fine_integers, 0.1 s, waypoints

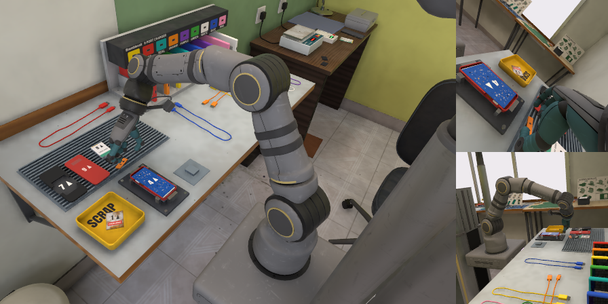R 475 70 44, -10 0 -100, 0 100 0, 27, tips 13 12 91, 13 67 91, 5 37 62. Base. Camera 10 416 586, 35 -65 -67, -82 -56 11
47547,6986,4357,-30,-30450,64,2744,1333,1174,9051,1304,6683,9141,532,3672,6229,0,0,0

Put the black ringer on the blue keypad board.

52697,7751,3109,-77,-30503,-43,2730,1339,1182,9050,1306,6650,9101,533,3674,6241,31,-25,-2
